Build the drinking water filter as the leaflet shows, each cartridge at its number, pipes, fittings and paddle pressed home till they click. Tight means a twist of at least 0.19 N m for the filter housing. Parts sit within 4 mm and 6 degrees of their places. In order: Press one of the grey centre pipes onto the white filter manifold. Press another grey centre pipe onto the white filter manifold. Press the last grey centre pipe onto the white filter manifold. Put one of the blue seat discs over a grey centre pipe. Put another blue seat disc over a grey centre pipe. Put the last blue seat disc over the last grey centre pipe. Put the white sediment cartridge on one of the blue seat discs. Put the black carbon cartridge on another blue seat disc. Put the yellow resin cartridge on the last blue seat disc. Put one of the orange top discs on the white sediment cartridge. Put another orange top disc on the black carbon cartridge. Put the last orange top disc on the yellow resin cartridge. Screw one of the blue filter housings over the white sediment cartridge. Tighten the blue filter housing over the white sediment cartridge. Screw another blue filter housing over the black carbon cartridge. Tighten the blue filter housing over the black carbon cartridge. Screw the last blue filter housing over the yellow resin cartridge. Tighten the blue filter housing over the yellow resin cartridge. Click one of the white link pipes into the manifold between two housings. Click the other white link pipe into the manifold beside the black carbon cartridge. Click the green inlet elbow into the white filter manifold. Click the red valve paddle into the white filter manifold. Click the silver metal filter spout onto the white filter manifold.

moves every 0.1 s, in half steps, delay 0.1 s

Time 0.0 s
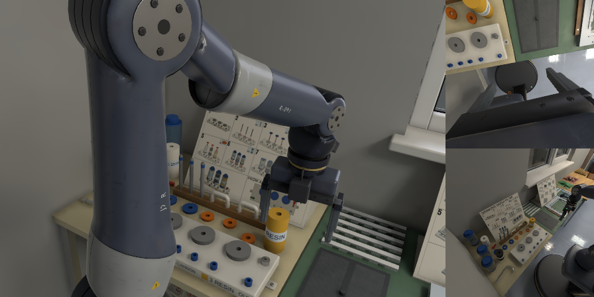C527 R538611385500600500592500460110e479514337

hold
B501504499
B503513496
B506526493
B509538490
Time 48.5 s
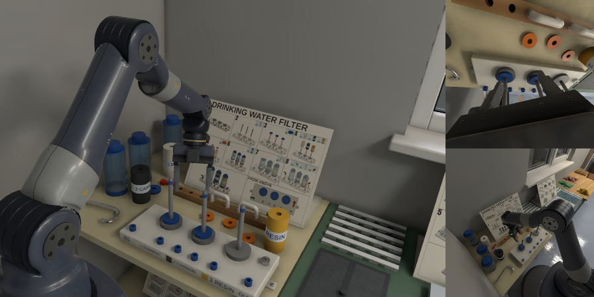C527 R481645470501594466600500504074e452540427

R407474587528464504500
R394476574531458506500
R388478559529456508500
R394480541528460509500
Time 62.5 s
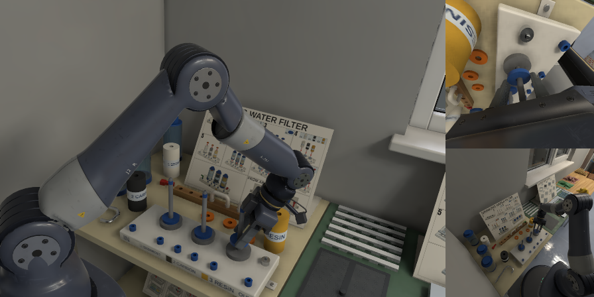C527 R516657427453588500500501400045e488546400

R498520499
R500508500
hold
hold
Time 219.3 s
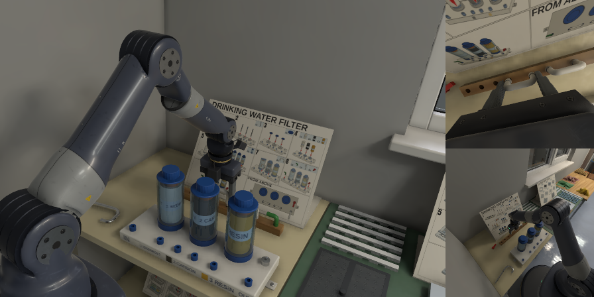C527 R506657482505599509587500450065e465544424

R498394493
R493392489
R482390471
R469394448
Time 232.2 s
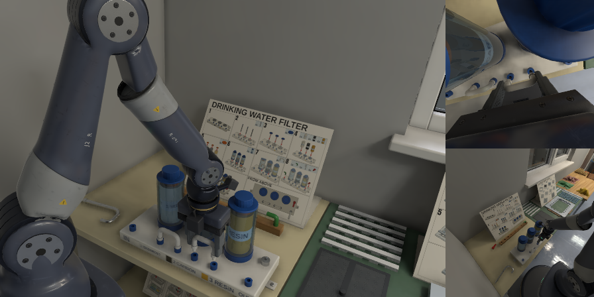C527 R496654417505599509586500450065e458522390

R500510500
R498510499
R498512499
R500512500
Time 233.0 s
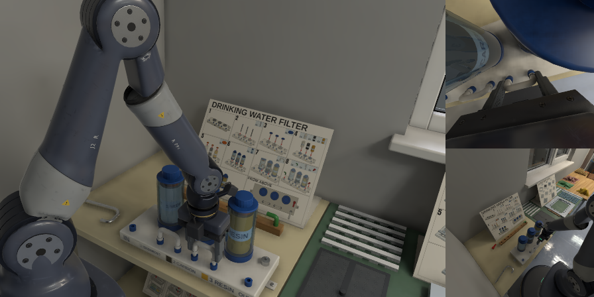C527 R497659417506599509586500450065e462524392

R501510498
R501512498
R498514499
R498520499
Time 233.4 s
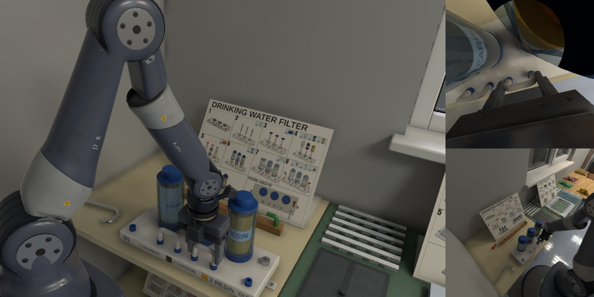C527 R497660417506599510587500450065e463525393

R498524499
R501524498
R500500500500500500500
hold
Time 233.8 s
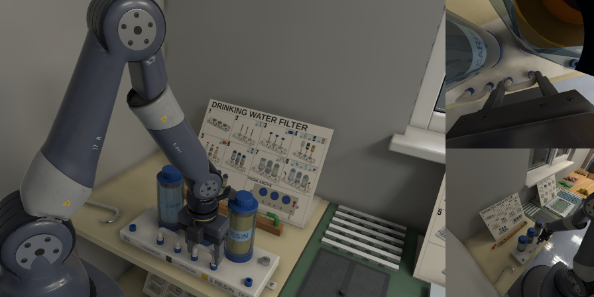C527 R497660417506599510586500450065e463525393

hold
hold
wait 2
R501500498500500500514
hold
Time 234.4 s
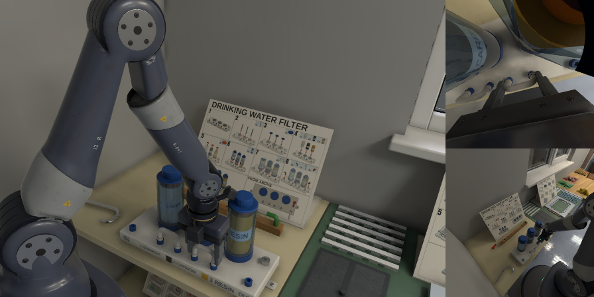C527 R497660417506599510586500450065e463525393

hold
hold
R498498499
R498484499
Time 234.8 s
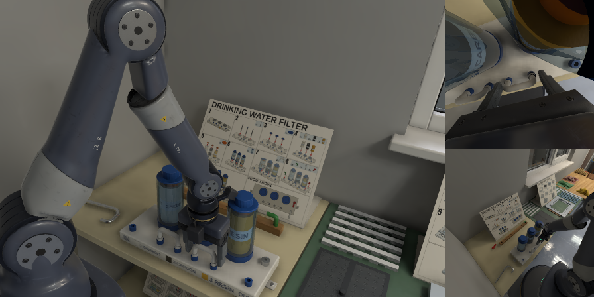C527 R497660417506599510586500450079e463525393

R498466499
R501440498499498502500
R507418498499496502460
R533426490497482500460
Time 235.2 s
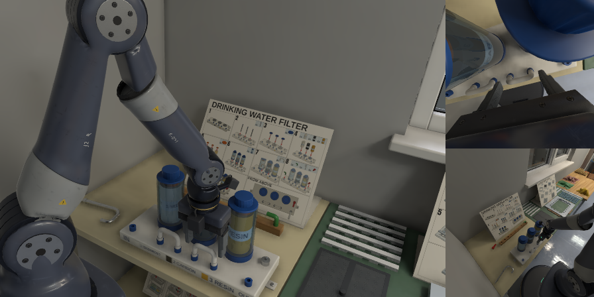C527 R497651417505599510587500451079e457522389

R563454481497464500460
R595478476496446502462
R619492468496432502500
R627498470494426501500
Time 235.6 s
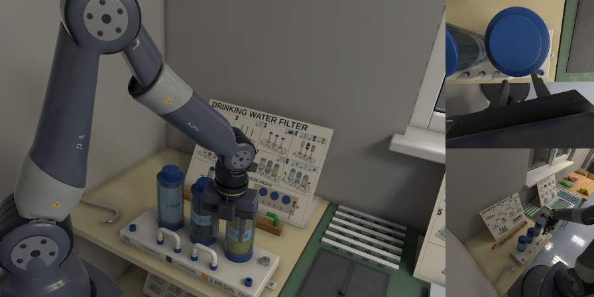C527 R517641412501600508599500488039e461522384

R623500479494424498500
R603506517494424498500
R579512562495428496500
R548518601497436498500
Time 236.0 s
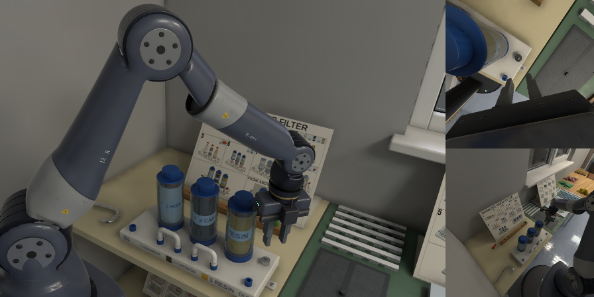C527 R539643415498600504591500542028e477532389

R523520623497444498500
R513522632498448496500
R510522633498450496500
R510520620498456496500
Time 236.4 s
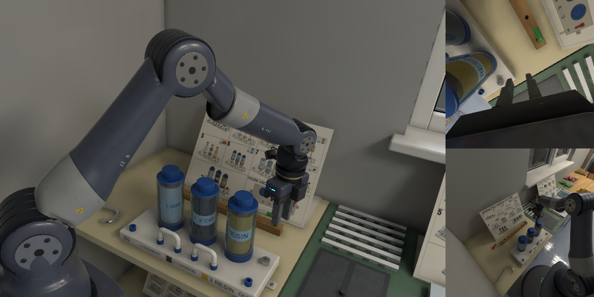C527 R544648443498600501566501575028e483543405

R510518604500462497500
R506528573501474498500
R503542535501486498500
R500534513
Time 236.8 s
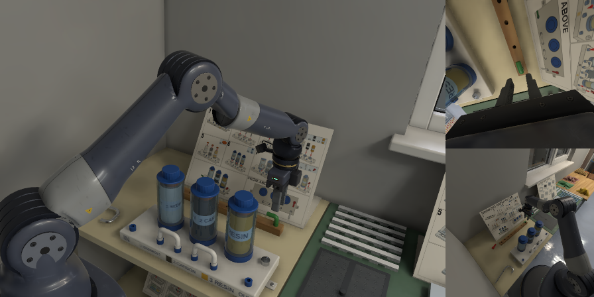C527 R545654459500600499549501587028e486554415

hold
hold
R500498497
R500500497
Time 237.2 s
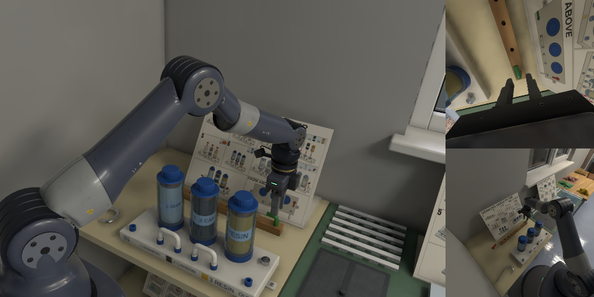C527 R545656460500600500549500587028e486555416

R500512497
R501528493
R501538493
R498536496
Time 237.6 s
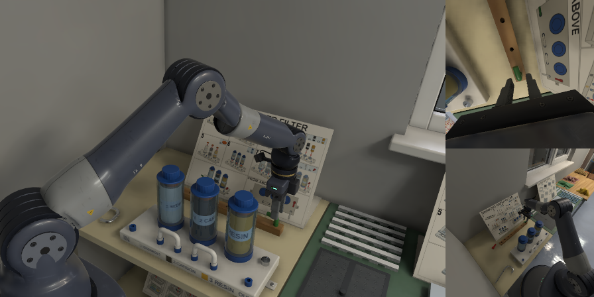C527 R545662459500600500549500587028e488557416

R498522499
R498508499
hold
hold
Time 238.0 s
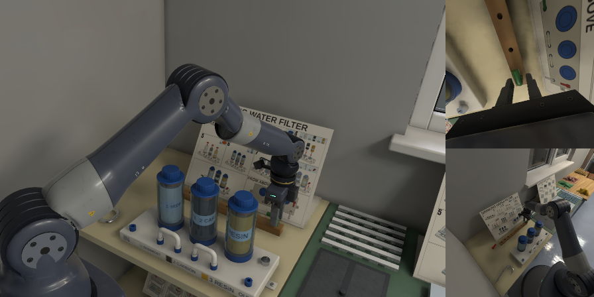C527 R545665459500600500549500587028e489559417

R498498499500500500471
hold
hold
hold
hold
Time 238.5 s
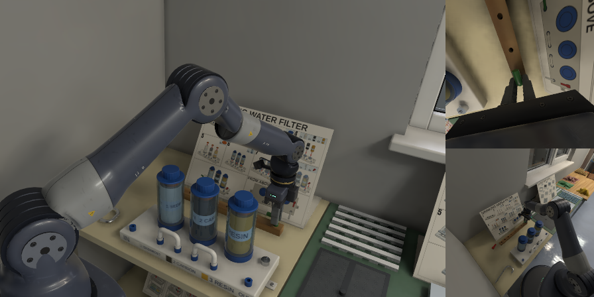C527 R545665459500600500549500587012e488559417

hold
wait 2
R498472499
R494448501
R475454506
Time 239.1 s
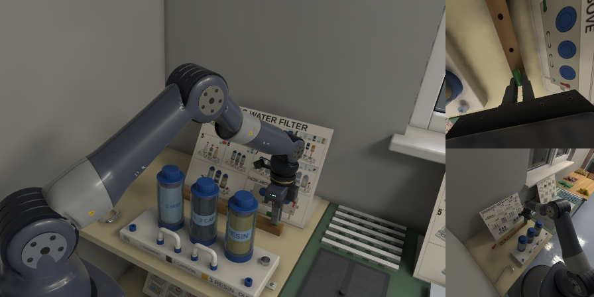C527 R545663459500600500549500587012e488557416

R452476513
R422480522
R398474530
R386470532
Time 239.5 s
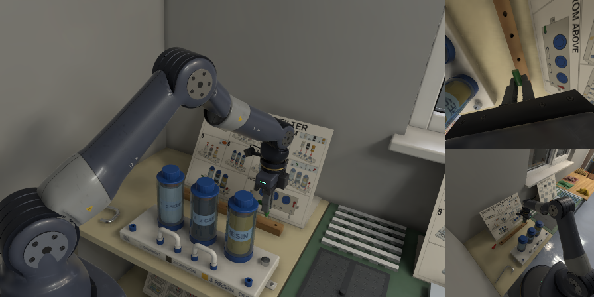C527 R532655463500600500549500587012e477547417

R386472532
R384474534
R382472534
R383472533
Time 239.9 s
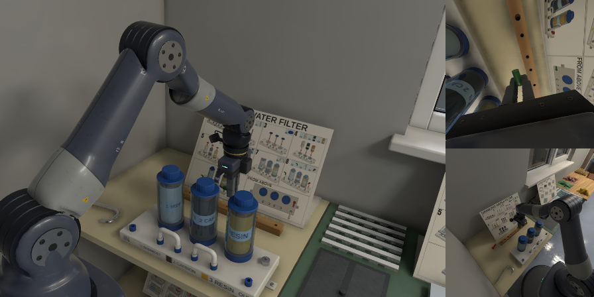C527 R510650470500600500549500587012e466539418

R383472533
R384474528
R381476519
R383484490
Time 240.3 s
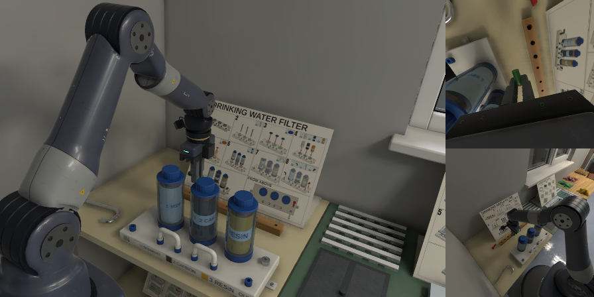C527 R481643478500600500549500587012e449531418

R388492458
R405504426
R426512404
R437516395500502500500
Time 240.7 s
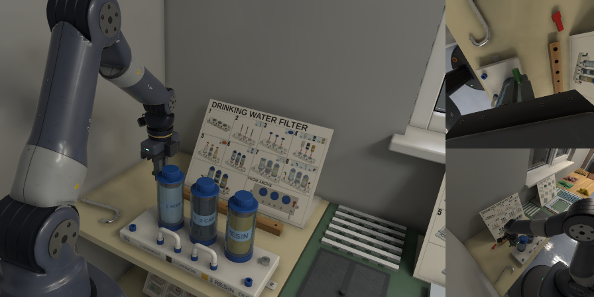C527 R459643467500600500549500587012e438523408

R445518398
R457518418
R472520445
R487536472
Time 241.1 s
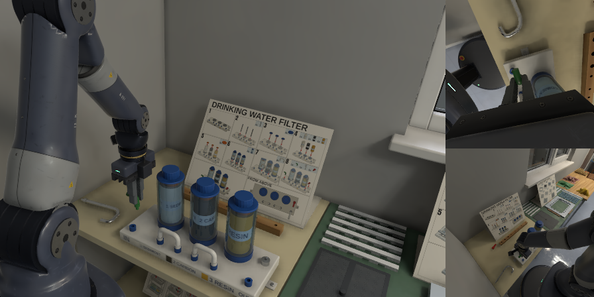C527 R448647448501600500550499587012e434519399

R496548489
R500534497
hold
hold
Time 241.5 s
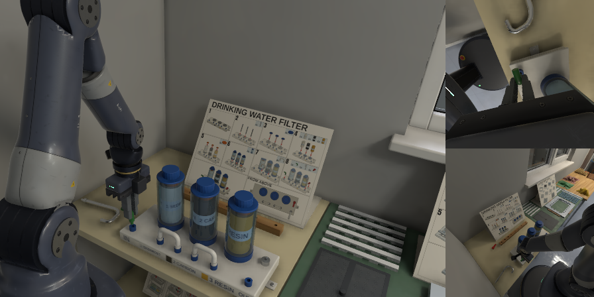C527 R447654445500600500550500587012e435522405

hold
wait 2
R502500501
hold
hold
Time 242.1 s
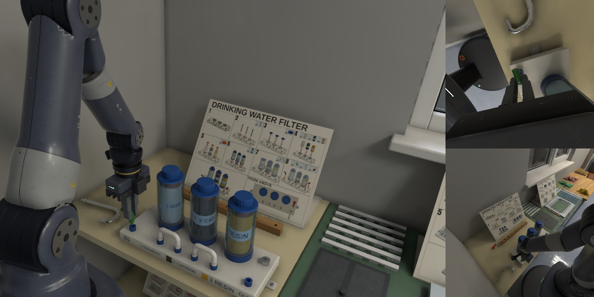C527 R447654445500600500550500587012e435522405

hold
R501502498
R501506498
R501510498499500502500
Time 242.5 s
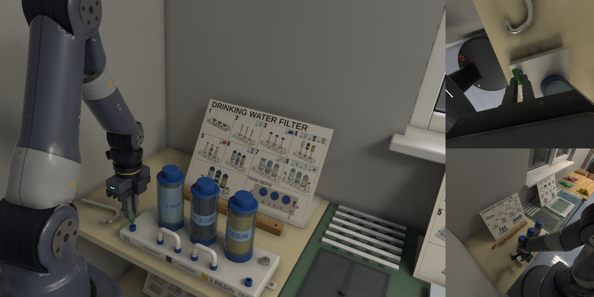C527 R447655445500600500550500587012e436522406

R501510498
R501510498
R501510498
R500512500
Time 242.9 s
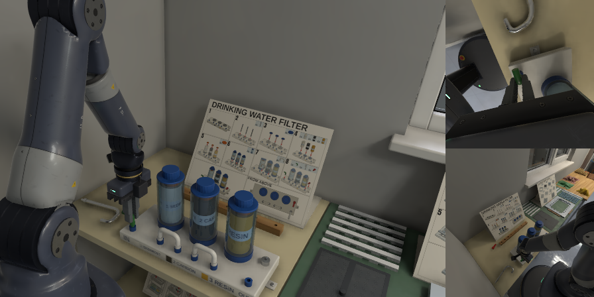C527 R447657445500600499550501587012e436523408

R500512500
R501510498
R501514498
R500518500
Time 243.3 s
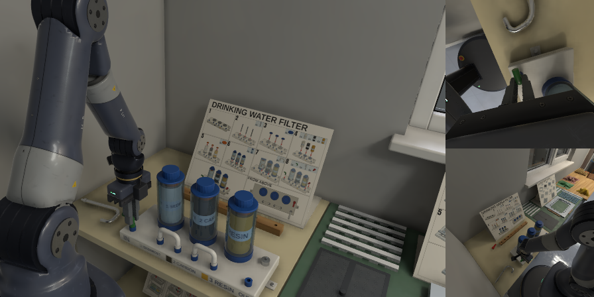C527 R447659445500600500550500587012e437524410

R500522500
R502500501500500500500
R500500500
hold
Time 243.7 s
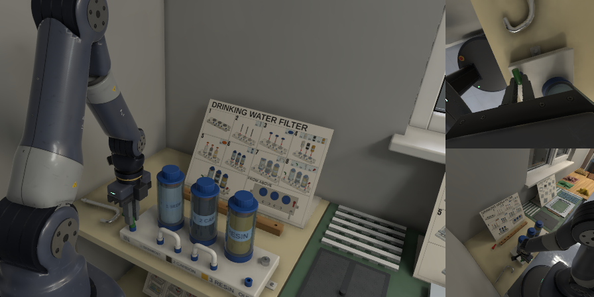C527 R447659445500600500550500587012e437524409

hold
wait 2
R500500500500500500516
hold
hold
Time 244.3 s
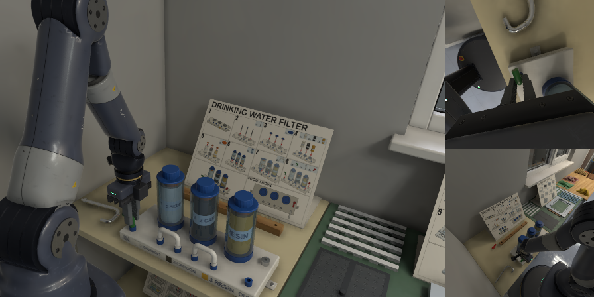C527 R447659445500600500550500587024e437524409

hold
R501498498
R501482498
R501460498500502500534
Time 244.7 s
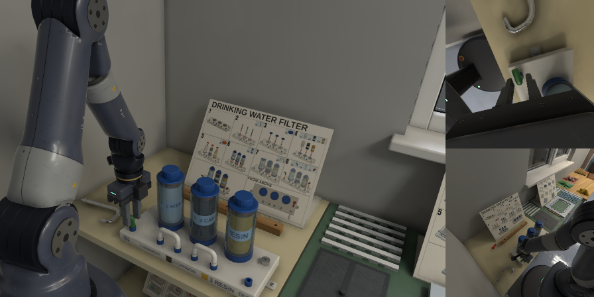C527 R447657445500600500550500587028e437523408

R503446510498508499500
R507440526498516496500
R516456558495530493500
R523482587489546491500
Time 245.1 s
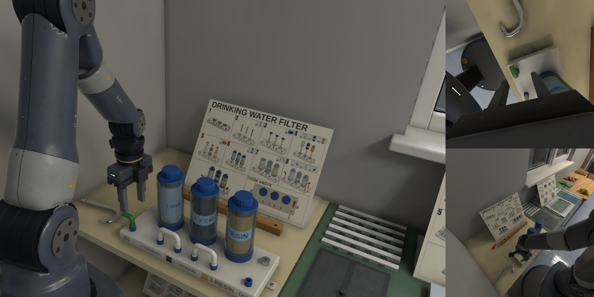C527 R449646452502600498561500579058e434521403

R527498608486558492500
R528500616486564492500
R529498619485566493500
R527498618484566495500
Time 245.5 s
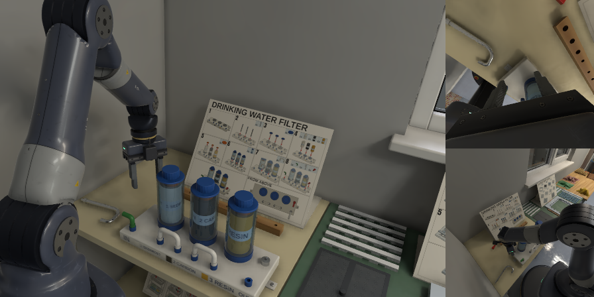C527 R455646476504599484590504543062e438532423

R526500617484564498500
R524500615486560499500
R522512608487558500500
R519532596488552503500
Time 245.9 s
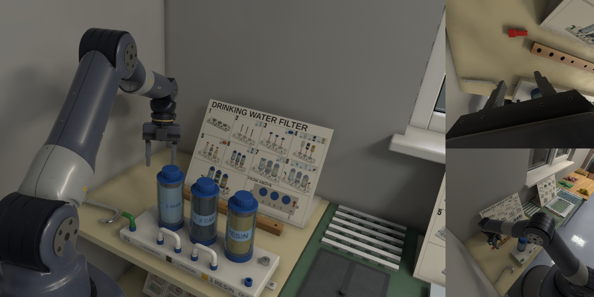C527 R459646499496596473600505503062e442548439

R515558572492538504500
R508578542496522502500
R504572518500510500500
R502550504
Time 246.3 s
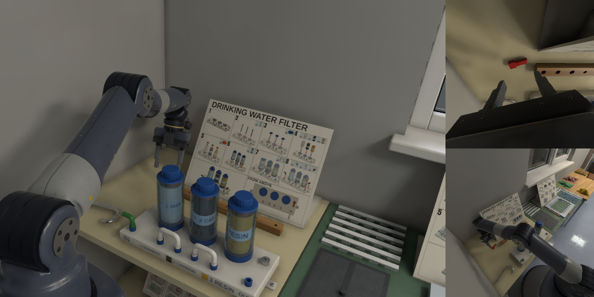C527 R461661512487594469597506478062e448577453

R501526498
R501508498502500501500
hold
hold
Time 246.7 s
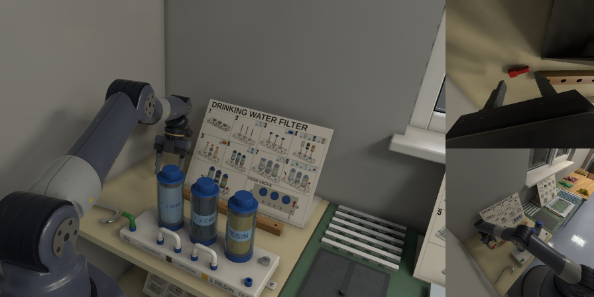C527 R462665512487594469597506477062e448579454

hold
hold
hold
R500498497
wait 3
R499504494
R499512492502498501500
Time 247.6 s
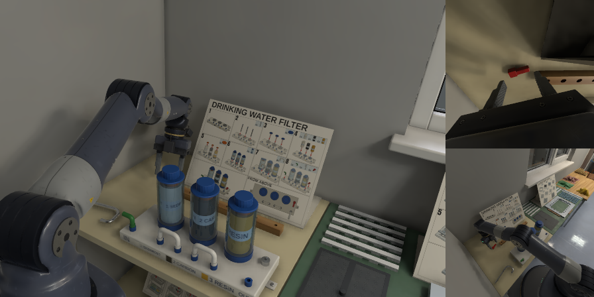C527 R461666512487594470597506478062e448578454

R499520494
R500524497
R500522497
R501516498
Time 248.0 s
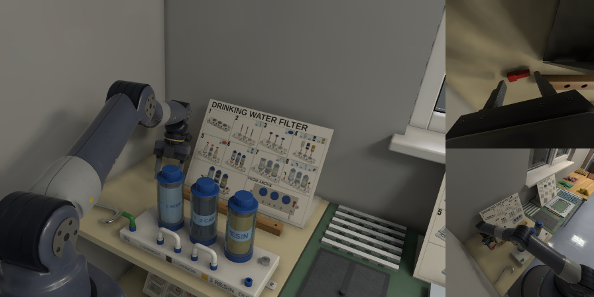C527 R461670512487594470597507478062e449580454

R501508498
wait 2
R500498497500500500460
R500498497500500500460
R501498498500500500460
hold
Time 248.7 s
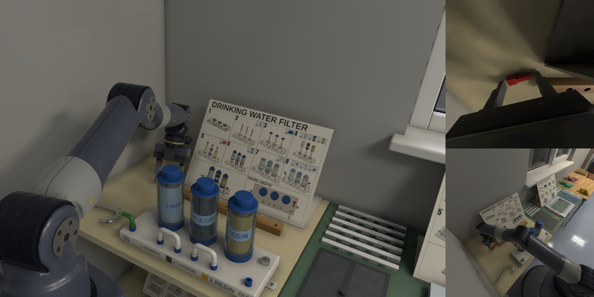C527 R461672511487594470597507478062e449581455

hold
R500498497
R500498497500500500460
R498498499500500500460
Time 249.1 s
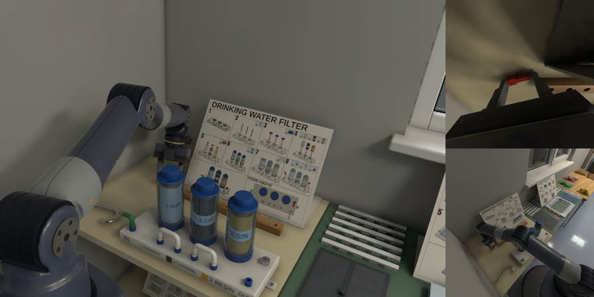C527 R461672511487594470597507478049e449581455

R500498500500500500490
R501498498500500500490
R501498496500500500490
R500498497
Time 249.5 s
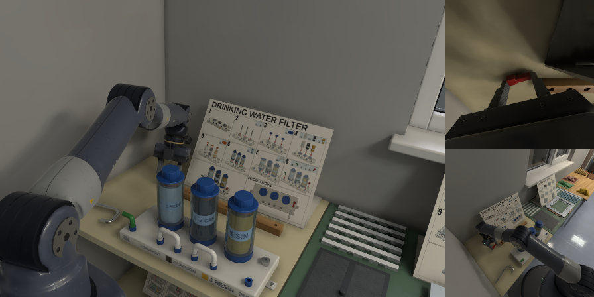C527 R461672512487594469597507478048e449581455

hold
hold
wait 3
R501472498
R504448495
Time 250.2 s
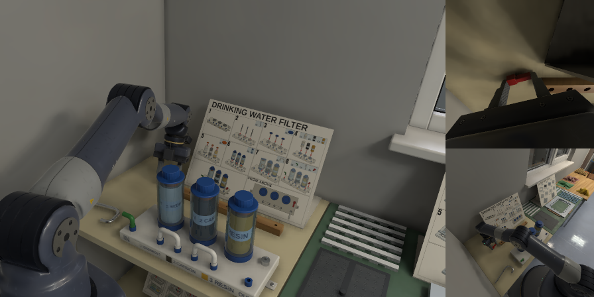C527 R461672512487594469597507478048e449581455

R513444487501504498500
R530458475500512500500
R555476456500524500500
R577488441498534499500
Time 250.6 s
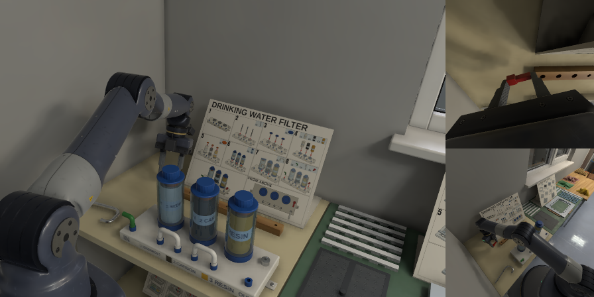C527 R466661508485594471596507472048e452571450

R591492429498542499500
R596494426498544499500
R598494424498544499500
R599494425498544499500
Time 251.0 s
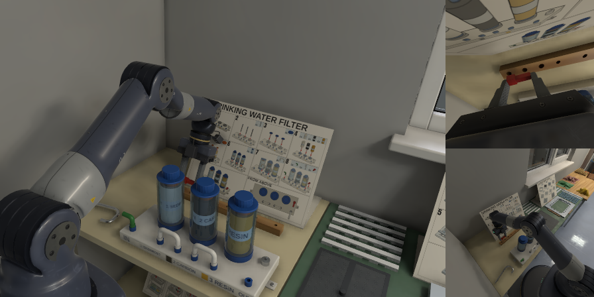C527 R486660493477594476583505444048e465563440

R598494427498542499500
R596492426498542499500
R596492426498544499500
R598494427498544499500
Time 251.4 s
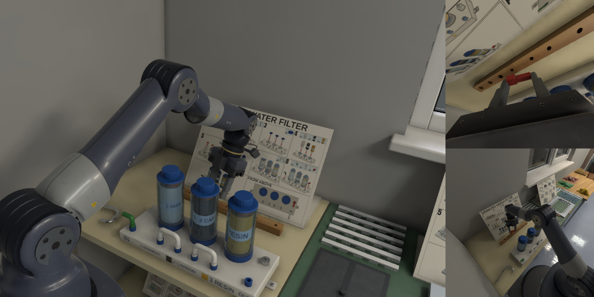C527 R504659479472594482563505423048e475561432

R598494427498542499500
R596494426498544499500
R588492419498548499500
R576490410497550500500
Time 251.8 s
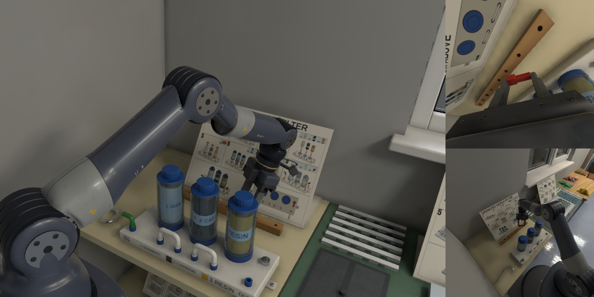C527 R526658464467594492534504406048e487562421

R543486396497554500500
R512482385497560500500
R488478382498560499500
R476478387497556500500
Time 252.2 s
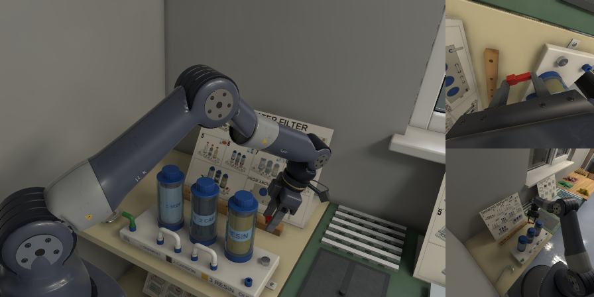C527 R537655441466594504493502400048e493554405

R475480399497550500500
R478488414499542502500
R485510445499528502500
R492528471499514502500
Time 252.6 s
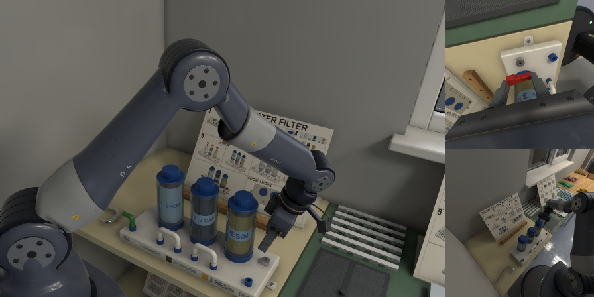C527 R532652418470594517453501412048e488541389

R497524490
hold
R499500502498500499500
hold
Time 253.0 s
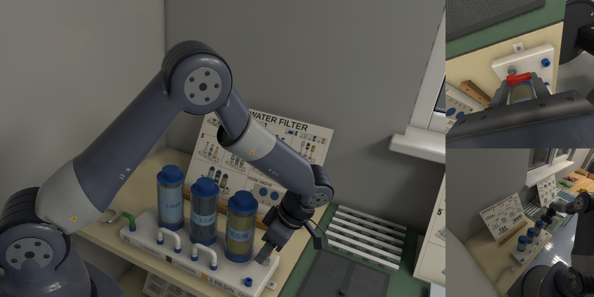C527 R531656416470594517450500413048e489542388

hold
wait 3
R497500500
hold
hold
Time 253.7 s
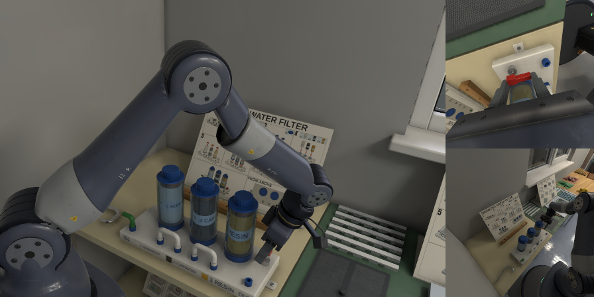C527 R531656416470594517450500413048e489542389

hold
R498502499
R497506500
R497508500
R497510500
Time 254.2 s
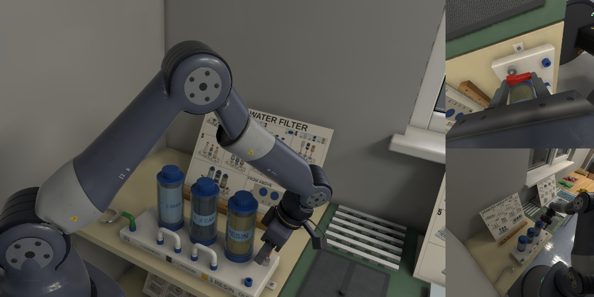C527 R531657416470594517450500413048e489543389

R498510499
R498510499
R498510499
R500510500
